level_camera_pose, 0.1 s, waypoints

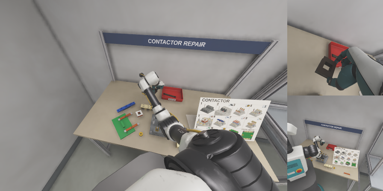R 104 554 593, 0 100 0, 59 0 81, 28, tips 16 18 124, 15 76 125, 6 45 62, -10 43 56, -22 42 51. Base. Head -31 46. Camera 709, 0 72 69, 100 0 0
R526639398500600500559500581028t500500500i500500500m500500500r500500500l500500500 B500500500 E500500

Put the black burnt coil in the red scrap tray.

R529639400504600500545498589013t502532491i504468490r500499502l501499501 E503500
